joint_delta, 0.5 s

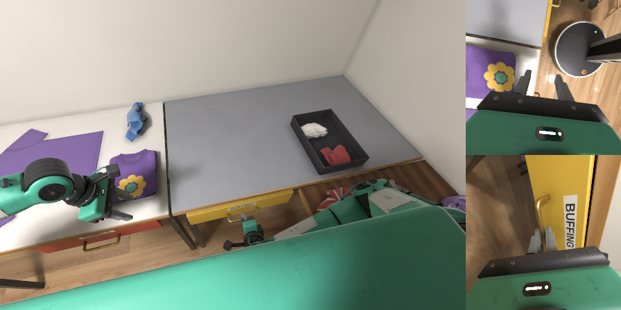R joints 33 32 -111 106 -31 -83 23, 377 -116 706, 81 1 -59, 59 2 81, 10. L joints 65 70 -87 132 78 -62 -28, 399 235 954, 2 -34 -94, -100 -3 -1, 51. Torso joints 726. Base. Head -12 54. Camera 125 -14 1507, 57 -12 -81, -21 -98 0

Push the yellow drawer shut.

R508498511488499508501495 L500500500499500500500500 B500500500
